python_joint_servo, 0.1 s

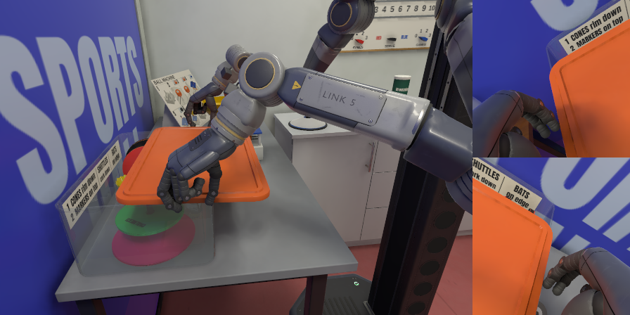R joints 55 40 -71 103 19 -77 37, 539 -228 173, 8 5 -100, 98 -17 7, 40, tips 14 19 124, 23 74 125, 6 74 125, -10 40 66, -21 39 60. L joints 58 52 -82 101 28 -72 47, 544 231 172, 6 -5 -100, -99 -15 -5, 40, tips 15 -20 125, 24 -74 125, 6 -75 125, -10 -41 66, -22 -39 60. Torso joints 690. Base. Camera 500 651 435, -7 -91 -40, -99 10 -3
right.servo_j([0.966, 0.695, -1.237, 1.791, 0.328, -1.338, 0.647])
right.gripper.move(0.040)
right.move_thumb(0.014, 0.019, 0.124)
right.move_index(0.023, 0.074, 0.125)
right.move_middle(0.006, 0.074, 0.125)
right.move_ring(-0.010, 0.040, 0.066)
right.move_little(-0.021, 0.039, 0.060)
left.servo_j([1.010, 0.915, -1.427, 1.754, 0.482, -1.257, 0.813])
left.gripper.move(0.040)
left.move_thumb(0.015, -0.020, 0.125)
left.move_index(0.024, -0.074, 0.125)
left.move_middle(0.006, -0.075, 0.125)
left.move_ring(-0.010, -0.041, 0.066)
left.move_little(-0.022, -0.039, 0.060)
torso.move(0.690)
base.move(0.000, 0.000, 0.000)

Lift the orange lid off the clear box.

right.servo_j([0.948, 0.694, -1.236, 1.793, 0.317, -1.345, 0.662])
right.move_thumb(0.015, 0.019, 0.125)
right.move_index(0.023, 0.075, 0.125)
right.move_middle(0.006, 0.074, 0.126)
left.servo_j([0.989, 0.912, -1.424, 1.756, 0.471, -1.267, 0.830])
left.gripper.move(0.039)
left.move_thumb(0.015, -0.019, 0.125)
left.move_little(-0.021, -0.039, 0.060)
